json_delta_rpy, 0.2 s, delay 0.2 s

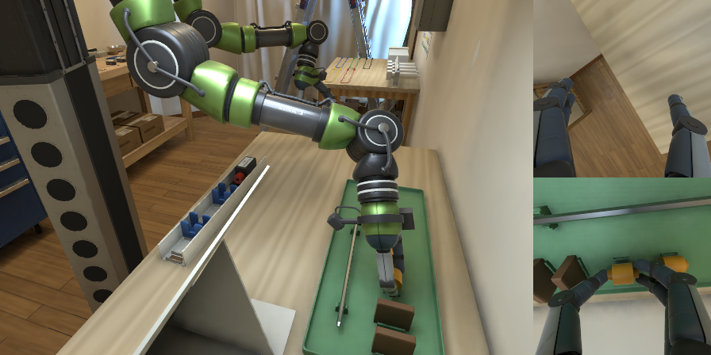R 554 -434 34, 26 -12 -96, 41 91 0, 34, tips 0 -26 145, 12 26 147, -12 26 146. L 563 232 104, 29 -9 -95, -84 -49 -21, 126, tips 0 75 145, 12 -74 147, -12 -74 147. Base. Camera 324 -798 454, 6 86 -50, 100 -8 -2

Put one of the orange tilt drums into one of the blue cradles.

{"right": {"position": {"x": -35.9, "y": 18.3, "z": 11.5}, "rotation": {"roll": -0.6, "pitch": 0.0, "yaw": -0.7}, "grip": 0.16}}
